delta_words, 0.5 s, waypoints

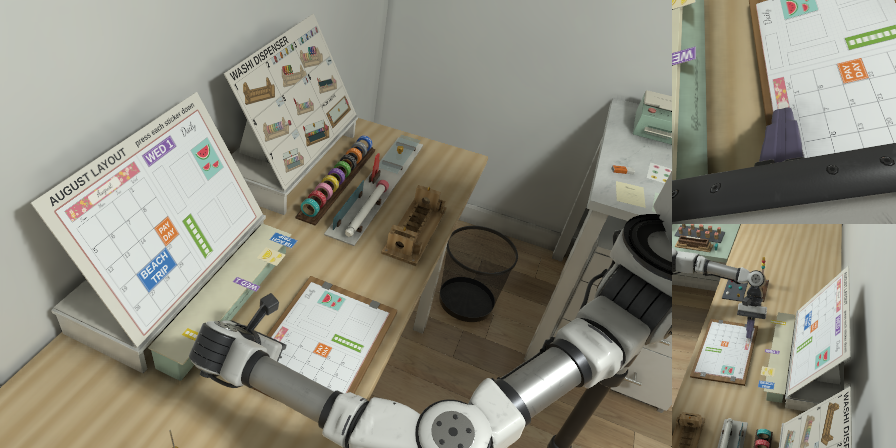R -67 873 672, 29 73 61, 90 1 -44, 0. Camera 908, 4 65 76, 100 -7 0

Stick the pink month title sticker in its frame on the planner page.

R left 14 down 7 near 28 tipaway 0
